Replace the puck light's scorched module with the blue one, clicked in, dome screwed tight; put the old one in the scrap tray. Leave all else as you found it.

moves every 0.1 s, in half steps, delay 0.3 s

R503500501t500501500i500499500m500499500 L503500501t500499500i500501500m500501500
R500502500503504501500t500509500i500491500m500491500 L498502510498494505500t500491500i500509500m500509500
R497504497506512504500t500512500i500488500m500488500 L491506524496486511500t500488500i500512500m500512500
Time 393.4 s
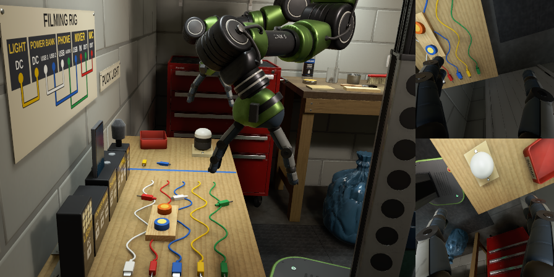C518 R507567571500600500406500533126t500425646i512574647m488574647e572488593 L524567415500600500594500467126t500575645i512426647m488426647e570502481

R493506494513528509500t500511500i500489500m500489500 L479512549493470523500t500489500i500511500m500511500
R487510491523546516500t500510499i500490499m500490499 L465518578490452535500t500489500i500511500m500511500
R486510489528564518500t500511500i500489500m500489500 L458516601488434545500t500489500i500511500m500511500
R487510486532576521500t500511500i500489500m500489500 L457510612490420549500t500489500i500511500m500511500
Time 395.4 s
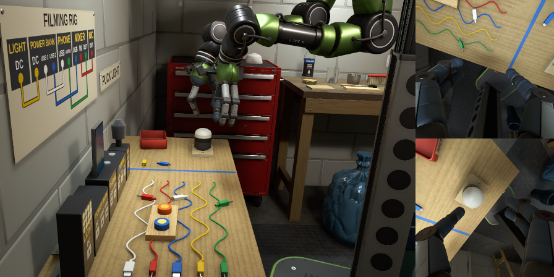C518 R503570557514598515574480564068t500457645i512542646m488542646e587497589 L513561493495599487471511595072t500545646i512456647m488456647e605505503

L500500509504494500500
R502500499 L501500502
hold
hold
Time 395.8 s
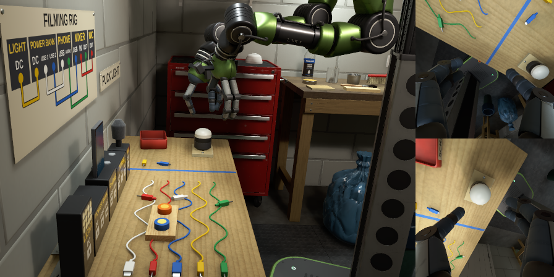C518 R501570555512599507585486551068t500457645i512542646m488542646e589498590 L512559502501600500454501589072t500545646i512456647m488456647e605505502

hold
hold
R503502503 L503502501
L505502502
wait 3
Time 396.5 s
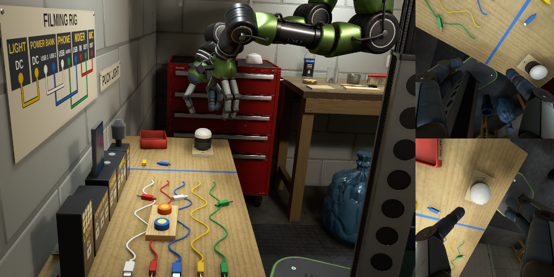C518 R501570555512599507585486551068t500457645i512542646m488542646e589498590 L512559502500600500454500589072t500545646i512456647m488456647e605505502

hold
R503506501 L503506501
R503518501e500518500 L503518501e497518499
R503536501e500536500 L503536501e497536499
R503554501e500550500 L503554501e497550499
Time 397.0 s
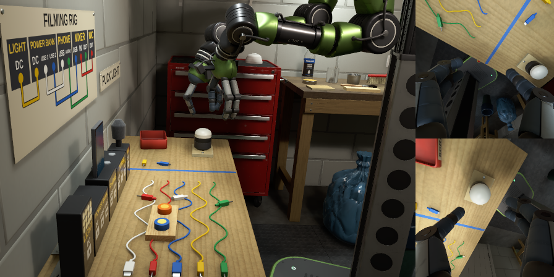C518 R501570555512599507585486551068t500457645i512542646m488542646e590498590 L512559503500600500454500589072t500545646i512456647m488456647e605505502

R503566501e497552499 L501564502e497554499
R503562501e497552499 L501562502e497554499
R503556501e500552500 L503558501e497554499
R503554501e500552500 L503554501e497552499
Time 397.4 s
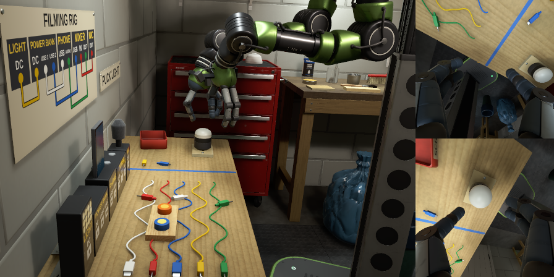C518 R502577555512599507585486551068t500457645i512542646m488542646e590502590 L512566503500600500454500589072t500545646i512456647m488456647e605509502

R503552501e500552500 L503552501e498552501
R503550501e500552500 L503548501e497552499
R500538500e503554501 L503538501e497552499
R501524502 L503524501
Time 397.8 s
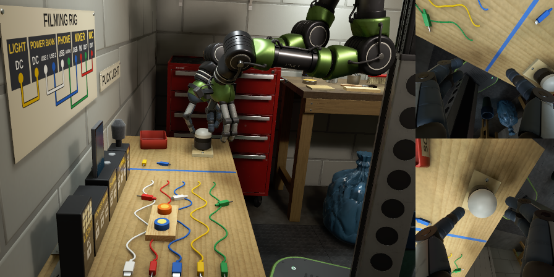C518 R502587555512599507585486551068t500457645i512542646m488542646e589511590 L512576503500600500454500589072t500545646i512456647m488456647e605519502

L503510501
R503502501
hold
hold
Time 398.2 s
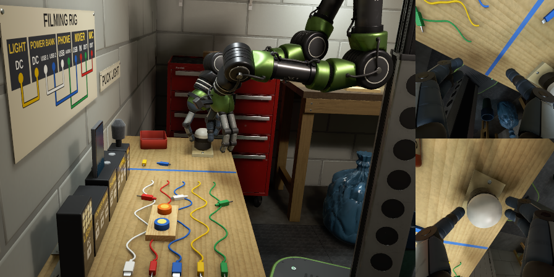C518 R501593555512599507585486551068t500457645i512542646m488542646e590520590 L512581503500600500454500589072t500545646i512456647m488456647e605527502

hold
hold
R498502496500498500500t500505500i500495500m500495500
R497504493500494500500
R497502493500492500500t500505500i500495500m500495500
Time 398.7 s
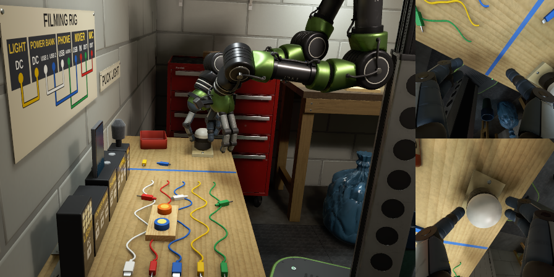C518 R502593555512599507585486551068t500457645i512542646m488542646e590520590 L512582503500600500454500589072t500545646i512456647m488456647e605527502

Rt500505500i500495500m500495500
R502502499500494500500t500505500i500495500m500495500
R503502501500494500500t500505500i500499500m500495500
R503502501500492500500t500505500i500501500m500499500
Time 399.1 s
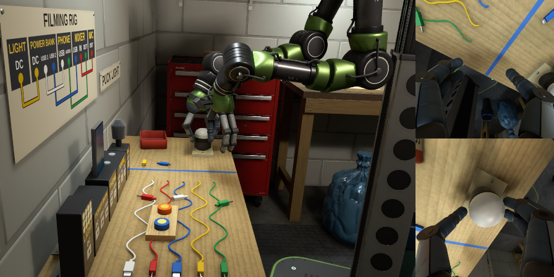C518 R501593554512599508583486554060t500461645i512538647m488538646e589520589 L512582503500600500454500589072t500545646i512456647m488456647e605527502

R501502502498492501500t500505500i500501500m500501500
R501502502498484501500t500500501i500499500m500499500
R503502501500470500500t500509498i500491499m500490499
R504502500500434500500t500519494i500482497m500482496
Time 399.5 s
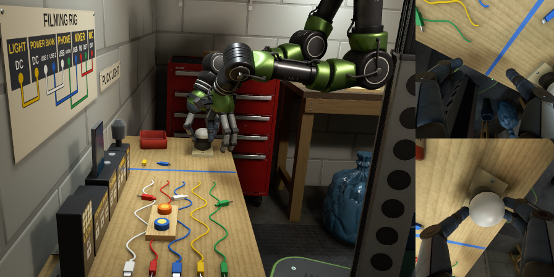C518 R501593554512599508581486557052t500466645i512537647m488534647e588520589 L512582503500600500454500589072t500545646i512456647m488456647e605527502

R506502499500396500500t500527490i500477495m500477494
R504500500500368500500t500525491
R504500500498354501500t500526491i500477495m500478495
R503500501498350501500
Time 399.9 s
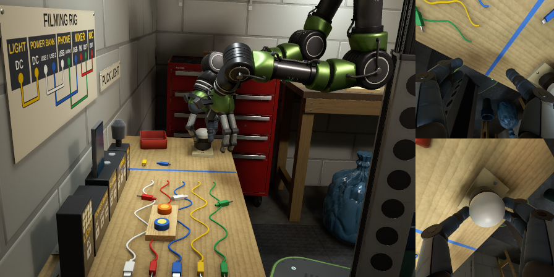C518 R501593554510599510570486570049t500469645i512536647m488533647e588519590 L512582503500600500454500589072t500545646i512456647m488456647e605527502

R503500501498348501500m500478494
R500500500498348501500
R498500501499348498500 L500502500
R498500501499348498500
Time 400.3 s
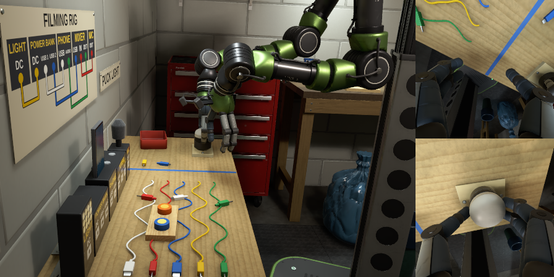C518 R502593554498599515488485598047t500470644i512535646m488533646e582517589 L512582503500600500454500589072t500545646i512456647m488456647e605527502

R497500499499348498500
R497500499499348498500
R497500497500348500500
R496500495500348500500
